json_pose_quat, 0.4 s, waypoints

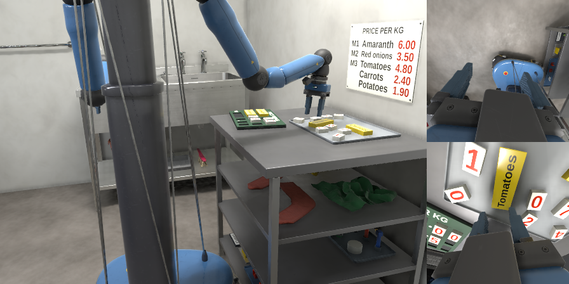R 306 -632 886, -5 12 -99, -58 -81 -7, 42. L 450 293 883, 0 0 -100, 0 -100 0, 94. Base. Camera -1142 -297 1216, 95 6 -30, 5 -100 -3
{"right": {"position": [0.306, -0.632, 0.886], "rotation": [0.049, -0.951, 0.303, 0.040], "gripper": 0.042}, "left": {"position": [0.450, 0.293, 0.883], "rotation": [0.001, 1.000, 0.000, 0.000], "gripper": 0.094}, "base": [0.000, 0.000, 0.000]}

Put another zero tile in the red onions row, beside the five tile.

{"right": {"position": [0.255, -0.695, 0.875], "rotation": [0.036, -0.911, 0.402, 0.081]}}
